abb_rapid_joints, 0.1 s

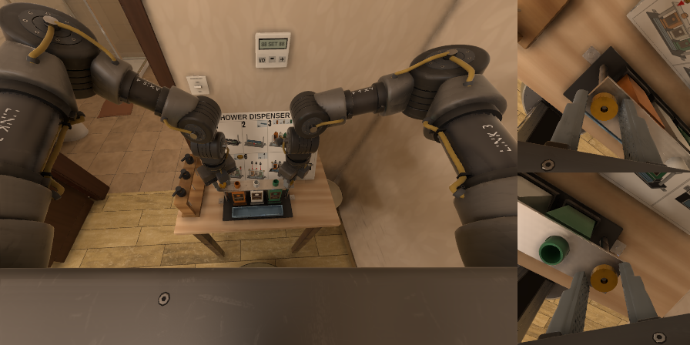R joints 94 16 -111 110 -70 -3 136, 454 -114 941, 0 0 -100, 73 -68 0, 32. L joints 102 13 -125 115 -55 -2 -138, 440 129 939, 0 0 -100, 57 -82 0, 32. Torso joints 809. Base. Head 0 56. Camera 121 0 1492, 56 0 -83, 0 -100 0
T_ROB_R: MoveAbsJ [93.8,15.5,-110.8,109.7,-70.1,-3.1,135.7], vmax, fine, tool0;
T_ROB_R: g_MoveTo 31.9;
T_ROB_L: MoveAbsJ [102.5,13.2,-125.5,114.8,-55.5,-1.8,-137.7], vmax, fine, tool0;
T_ROB_L: g_MoveTo 32.3;
Set_torso [808.9];
Set_base [0.0,0.0,0.0];
Set_head [-0.1,56.2];

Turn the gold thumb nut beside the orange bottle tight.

T_ROB_R: MoveAbsJ [95.7,14.9,-113.3,110.0,-67.7,-2.1,105.5], vmax, fine, tool0;
T_ROB_L: MoveAbsJ [101.2,14.3,-122.6,114.7,-58.5,-2.0,-107.1], vmax, fine, tool0;
Set_torso [806.5];
Set_base [0.1,0.0,0.0];
